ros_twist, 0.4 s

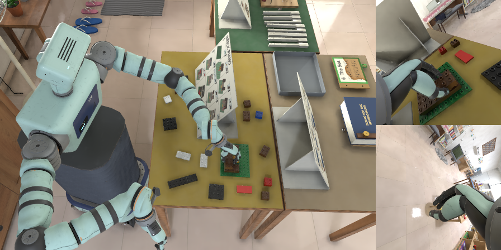R 514 -348 963, -11 -18 -98, 84 -54 0, 13, tips 13 27 105, 17 52 105, 3 52 105. L 685 63 835, 4 -20 -98, -98 -21 0, 27, tips 13 -19 105, 18 -59 105, 3 -59 105. Base. Camera 666 -496 2014, -15 49 -86, 96 29 0

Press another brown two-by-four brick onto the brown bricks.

right_twist: {linear: {x: 0.000, y: 0.000, z: 0.000}, angular: {x: 0.00, y: 0.00, z: 0.00}}
right_gripper: {position: 0.013}
right_thumb: {thumb_x: 0.000, thumb_y: 0.000, thumb_z: 0.000}
right_index: {index_x: 0.000, index_y: 0.000, index_z: 0.000}
right_middle: {middle_x: 0.000, middle_y: 0.000, middle_z: 0.000}
left_twist: {linear: {x: 0.003, y: -0.005, z: -0.008}, angular: {x: 0.00, y: 0.00, z: 0.00}}
left_gripper: {position: 0.012}
left_thumb: {thumb_x: 0.000, thumb_y: 0.000, thumb_z: 0.000}
left_index: {index_x: 0.000, index_y: 0.000, index_z: 0.000}
left_middle: {middle_x: 0.000, middle_y: 0.000, middle_z: 0.000}
cmd_vel: {linear: {x: 0.000, y: 0.000}, angular: {z: 0.000}}
